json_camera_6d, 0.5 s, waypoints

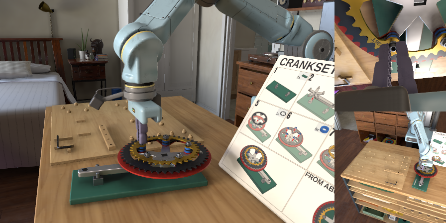R -58 55 632, 0 96 29, 38 27 -88, 8. Base. Camera 1156, 1 -96 -29
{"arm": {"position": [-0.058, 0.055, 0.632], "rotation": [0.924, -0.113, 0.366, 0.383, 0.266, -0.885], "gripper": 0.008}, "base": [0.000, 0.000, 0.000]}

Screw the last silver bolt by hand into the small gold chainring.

{"arm": {"position": [-0.055, 0.056, 0.631], "rotation": [0.931, 0.103, -0.349, -0.364, 0.261, -0.894], "gripper": 0.005}, "base": [0.000, 0.000, 0.000]}
